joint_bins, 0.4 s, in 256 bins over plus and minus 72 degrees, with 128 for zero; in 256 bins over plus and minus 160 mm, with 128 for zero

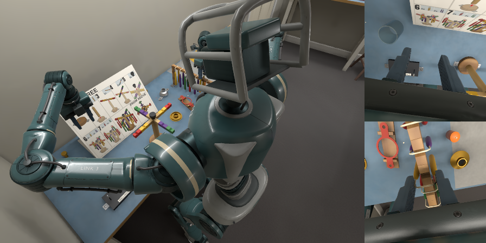R joints 112 68 -116 105 -84 82 27, 435 -356 172, 0 0 -100, 13 -99 0, 33. L joints 103 51 -93 89 98 -97 -140, 500 286 256, 0 -1 -100, 1 -100 1, 46. Torso joints 403. Base. Camera -150 354 851, 47 -44 -76, -70 -71 -3

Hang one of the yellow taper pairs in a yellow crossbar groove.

138 127 137 124 136 145 127 72 128 128 128 128 128 128 128 106 128 128 128 128
